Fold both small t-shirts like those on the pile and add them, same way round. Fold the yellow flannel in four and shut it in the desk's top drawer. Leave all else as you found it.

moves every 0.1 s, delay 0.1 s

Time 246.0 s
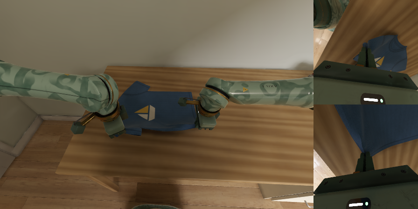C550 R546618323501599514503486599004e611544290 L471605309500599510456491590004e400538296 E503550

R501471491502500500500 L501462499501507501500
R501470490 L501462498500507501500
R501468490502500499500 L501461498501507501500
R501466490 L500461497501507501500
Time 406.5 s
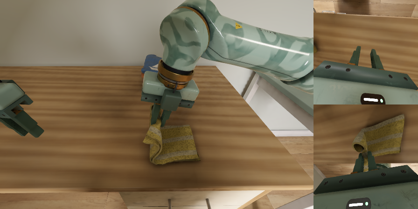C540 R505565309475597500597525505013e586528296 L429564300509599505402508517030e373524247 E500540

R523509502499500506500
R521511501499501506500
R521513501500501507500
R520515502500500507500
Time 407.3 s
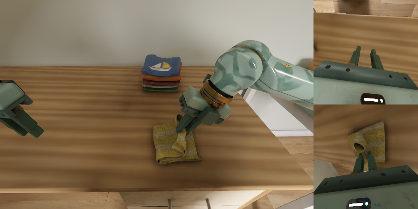C540 R522577311457590499590543503013e610544286 L429564300509599505402508517030e373524247 E500540

R510521500500500506500
R506513500500501504500
hold
hold
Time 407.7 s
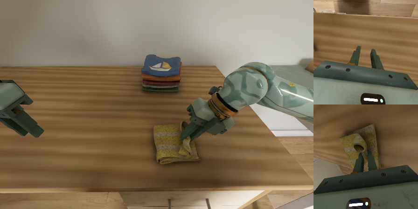C540 R525584311450587499586550502013e617551280 L429564300509599505402508517030e372524247 E500540

hold
R501500500500500493521
R503500500500500486500
R503499500500500483500
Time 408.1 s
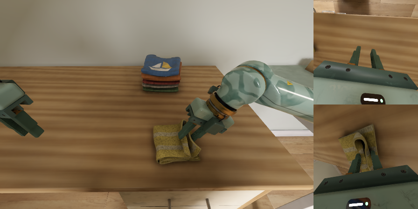C540 R526584311456590499590544502034e616550281 L429564300509599505402508517030e372524247 E500540

R502499499500500484500
R502499499500500490500
R501499500
hold
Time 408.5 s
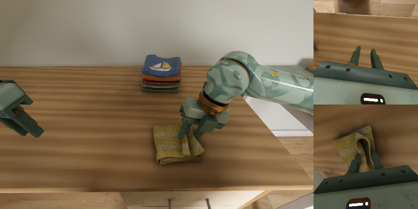C540 R527584311473596499596527502034e609542287 L429564300509599505402508517030e373524247 E500540

hold
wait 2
R499500499
hold
hold
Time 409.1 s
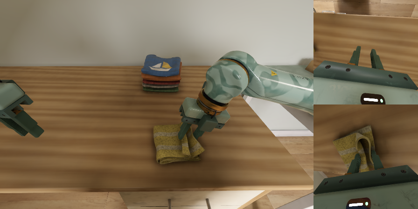C540 R526584311473596499596527502034e609542287 L429564300509599505402508517030e373524247 E500540

R500500499
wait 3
R505499500500500494500
R510500500500500488500
R512500500500500485500
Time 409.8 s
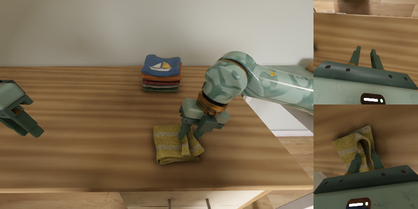C540 R527584311476597499597524502034e608541287 L429564300509599505402508517030e372524247 E500540

R513500500500500485500
R513499500501500487500
R514499499500500488500
R515498499500500489500
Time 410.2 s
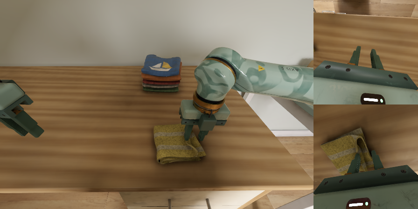C540 R532584311496600500600504503034e604534290 L429564300509599505402508517030e373524247 E500540

R515498500500500490500
R516496499
R517492498500500499500
R519485496500500503500
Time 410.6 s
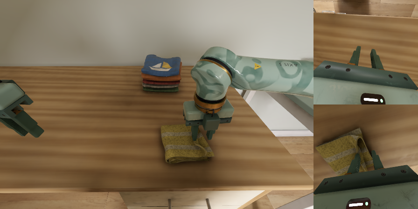C540 R539583311509600500600491503034e603529289 L429564300509599505402508517030e373524247 E500540

R519479494500500505500
R519473492500500506500
R518471492500500506500
R512480495
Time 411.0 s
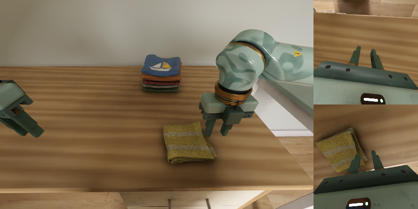C540 R547575309503600500600497503034e613526282 L429564300509599505402508517030e373524247 E500540

hold
hold
hold
R504498498501499501500 L522499501500498500512
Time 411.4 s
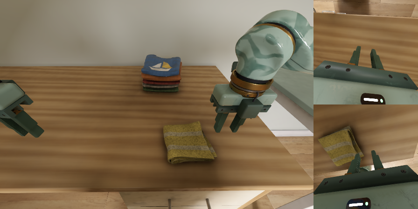C540 R550570308500600500600500503034e616525279 L429564300509599505402508517030e373524247 E500540

R508497496501497501500 L544499504499497500500
R510497495501497501500 L554500505498497499500
R509498496501498501500 L552501504499496499500
R508497496502498502500 L548501504499496499500
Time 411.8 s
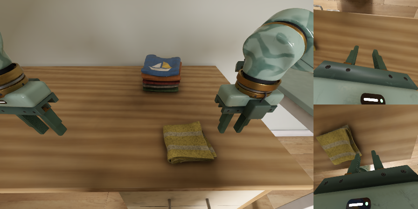C540 R553569307499600501600501506034e619525277 L444564301509600504401508513042e379518258 E500540

R509497495502497502500 L547501504499497498500
R509497495502497501500 L546501504499497498500
R507497496501497501500 L543502504499496499500
R507497496501497501500 L541502504499496499500
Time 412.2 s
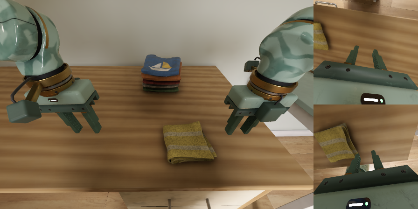C540 R556569306497600503600503509034e623525273 L462565303510599503401510509042e392512271 E500540

R508498496502498501500 L540502504499496498500
R508498496502498502500 L538503504499497498500
R507497496501497502500 L535503504499497498500
R507498496501497501500 L533503504499496499500
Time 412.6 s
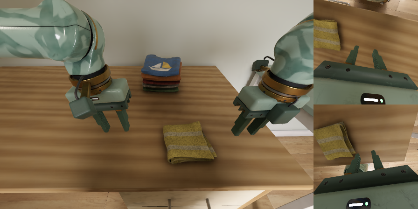C540 R560567304494600506599505513034e627526268 L481566305512599501401512503042e405509281 E500540

R507498496502498501500 L531504504500496499500
R507497496502498501500 L528504503500497499500
R507497496501497501500 L526504503499497498500
R506498496502497502500 L524505503
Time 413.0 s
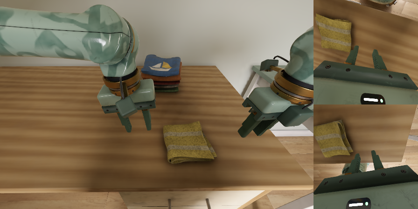C540 R562567303493599508598506517034e630527264 L493568307513599501401513498042e417508287 E500540

R506498496502497502500 L523507503500498499500
R506498496502497501500 L521508503
R506498497502497501500 L519509503500499499500
R505498497502497501500 L518511503500499499500
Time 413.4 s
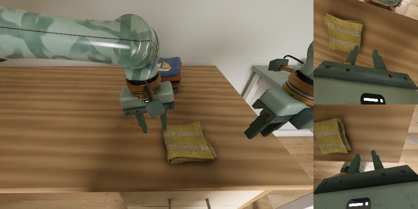C540 R566566301490599510597508522034e632528260 L505571308514599500401514494042e426509290 E500540

R506498496502498502500 L516513503500499499500
R505498496502497502500 L514514502500499499500
R505498497502497501500 L512512502501499499500
L507507501
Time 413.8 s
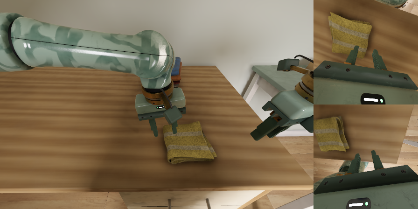C540 R568565300487598513596510526034e635529256 L512577310515599500401515493042e433513293 E500540

hold
hold
hold
L501508499
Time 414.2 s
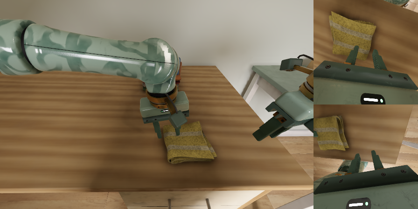C540 R569565300487598514596509528034e636530254 L514579310516599500402516492042e435514294 E500540

L502517499
R500500499 L502519500
L501516500
L501512499
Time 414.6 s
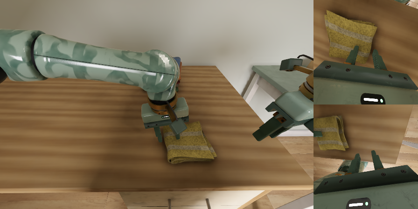C540 R569565300487598513596509528034e636530254 L514584310516599500402516492042e435517295 E500540

L501509499
L500506499
hold
hold
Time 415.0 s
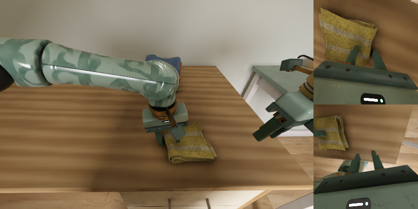C540 R569565300487598514596509528034e636530255 L515588310516599501402516492042e436519296 E500540

L500503499499500501494
hold
L499503499500500501494
hold
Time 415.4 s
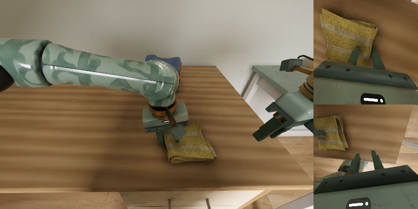C540 R569565300487598513596509528034e636530255 L515588310516599500402516492037e435520296 E500540

L498503499500500501494
hold
L498504500500500501494
hold
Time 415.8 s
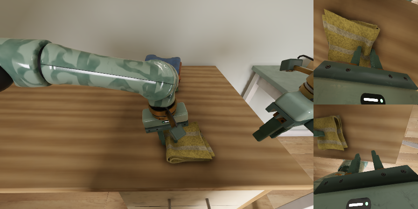C540 R569565300487598513596509528034e636530255 L515588310517599501402517492027e435520296 E500540

L498504500499500502494
hold
L498504500500500501494
hold
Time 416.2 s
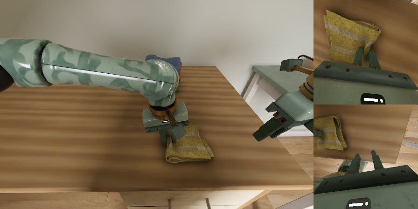C540 R569565300487598514596509528034e636530255 L515588310517599500402517492018e435520296 E500540

L499504500500500501494
hold
hold
L500496499500500501494
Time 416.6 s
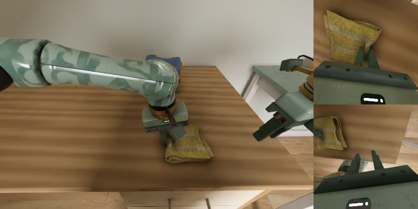C540 R569565300487598514596509528034e636530255 L515588310517599500402517491015e435520296 E500540

L501487500500500500494
L502481500500501499495
L502477499
L501475499500500498495
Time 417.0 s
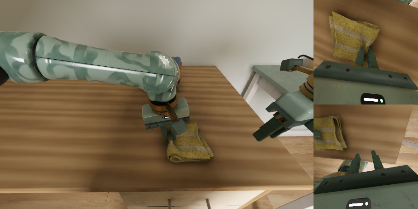C540 R569565300487598513596509528034e636530254 L515583310517598500402517492012e435517295 E500540

L500474500
L499472500501500498500
L498470499501500498500
L497467498502501498496
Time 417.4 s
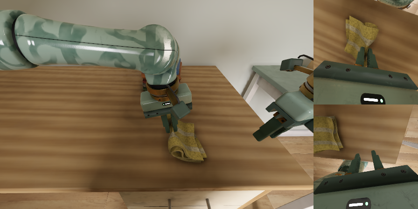C540 R569565300487598513596509528034e636530254 L515572310520598501402520492010e434512293 E500540

L496467498502501498500
L495470497501501498500
L493473497501501498500
L490478497502500498500
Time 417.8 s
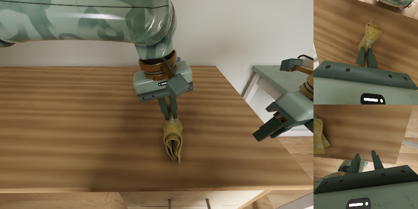C540 R569565300487598513596509528034e636530254 L514560310522597503403523493010e431505289 E500540

L485483496503500498500
L477485496504500499500
L469487495504501499500
L463489494504501499500
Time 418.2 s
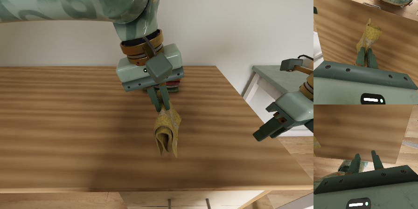C540 R569565300486598513596509528034e636530254 L507550308525596507403526495010e423502285 E500540

L459491493504500499500
L460494493503500499500
L461496494503500499500
L463499495502501500500
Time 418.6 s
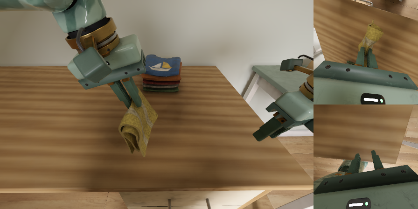C540 R569565300486598513596509528034e636530254 L491546306527595513404528497010e406503277 E500540

L465500496
L465500496501501501500
L465500496501501501500
L464500496501501500500
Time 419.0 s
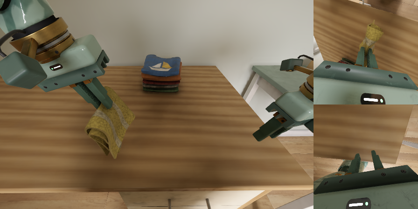C540 R569565300486598513596509528034e636530254 L475546304528595515404528499010e393507269 E500540

L464500497501501500500
L464499497502501501500
L467499497
L479499498
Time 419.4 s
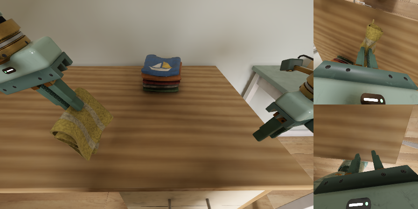C540 R569565300486598513596509528034e636530254 L459546303528595517404528500010e382513259 E500540

L493500499500501500500
hold
hold
L500499499
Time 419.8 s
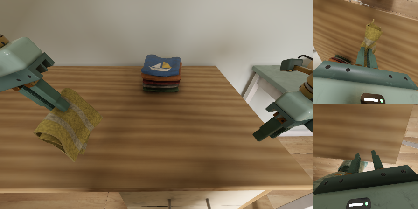C540 R569565300486598513596509528034e636530254 L454546302527595517404528501010e379515256 E500540

hold
hold
hold
hold
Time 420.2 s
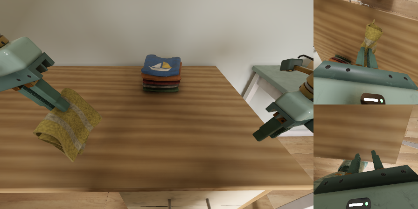C540 R569565300487598513596509528034e636530254 L454546302527595517404528501010e379515256 E500540

hold
hold
hold
hold
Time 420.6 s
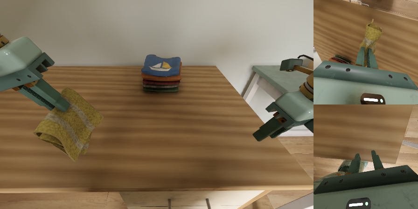C540 R569565300487598513596509528034e636530254 L454546302527595517404528501010e379515256 E500540

hold
hold
hold
hold
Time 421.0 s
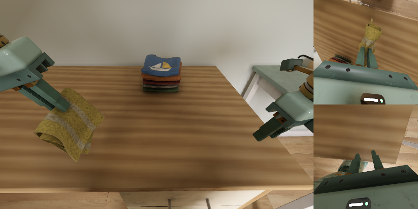C540 R569565300487598513596509528034e636530254 L454546302527595517404528501010e379515256 E500540

hold
hold
hold
hold
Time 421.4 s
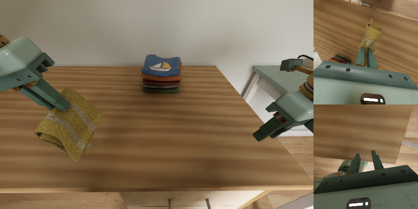C540 R569565300487598513596509528034e636530254 L454546302527595517404528501010e379515256 E500540

hold
hold
hold
hold
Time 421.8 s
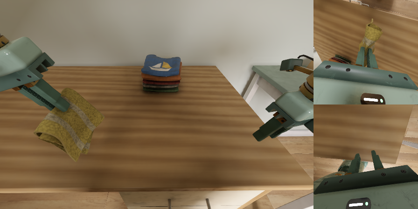C540 R569565300487598513596509528034e636530254 L454546302527595517404528501010e379515256 E500540

hold
hold
hold
hold
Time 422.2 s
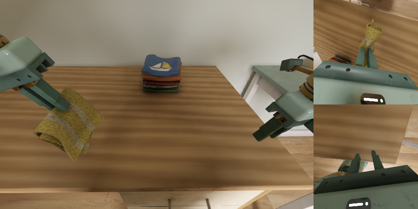C540 R569565300487598513596509528034e636530254 L454546302527595517404528501010e379515256 E500540

hold
hold
hold
hold
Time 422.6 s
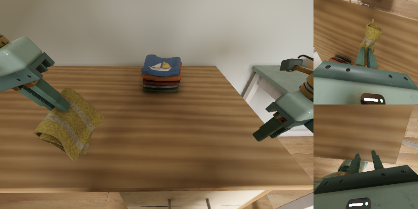C540 R569565300487598513596509528034e636530254 L454546302527595517404528501010e379515256 E500540

hold
hold
hold
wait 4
B495500500
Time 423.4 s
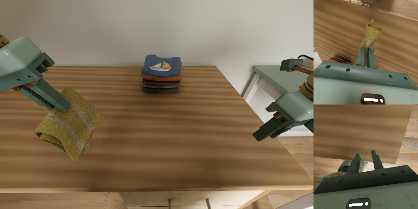C540 R569565300487598513596509528034e636530254 L454546302527595517404528501010e379515256 E500540

B485500500
B473500500
B462501500
B452501500
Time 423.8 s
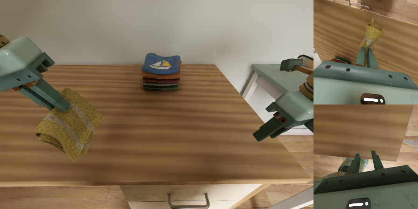C540 R569565300487598513596509528034e636529254 L454546302527595517404528501010e379515256 E500540

B443501501
B437500501
B435500500
B435501500
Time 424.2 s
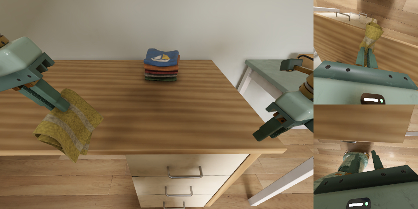C540 R569565300487598513596509528034e636530254 L454546302527595517404528501010e379515256 E500540

B437501501
B441500501
B447500500
B457501500
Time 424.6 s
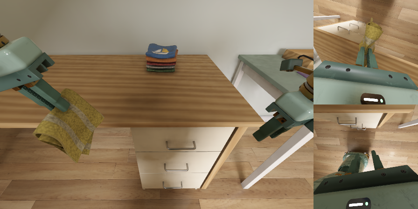C540 R569565300487598514596509528034e636530251 L454546302528595517404528501010e379515253 E500540

B468501500
B480500500
B491500500
hold
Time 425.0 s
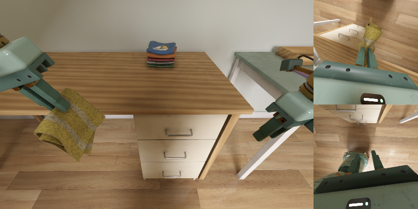C540 R569565300487598514596509528034e636530255 L454546302528594518404528501010e379516256 E500540

hold
hold
hold
hold
